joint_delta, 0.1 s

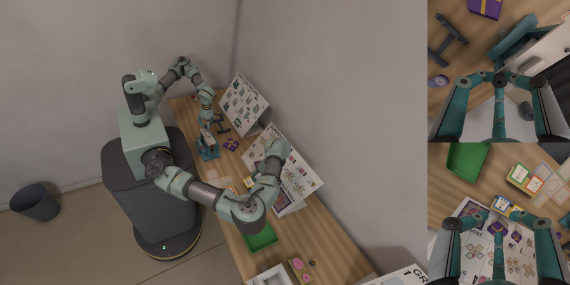R joints 119 58 -112 105 -110 108 99, 463 -339 220, 0 0 -100, 0 100 0, 44, tips 0 -30 146, 26 15 147, -26 15 147. L joints 103 41 -100 129 -114 99 -44, 383 155 154, 2 -1 -100, -19 -98 1, 19, tips 0 19 146, 15 -8 145, -15 -7 145. Torso joints 386. Base. Camera 40 -667 1008, 29 60 -75, 92 -39 4

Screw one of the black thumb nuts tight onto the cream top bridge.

R500500500500500500500501t500501500i500500500m500500500 L530496456493532458125501t500470482i470523474m530522474 B500500500
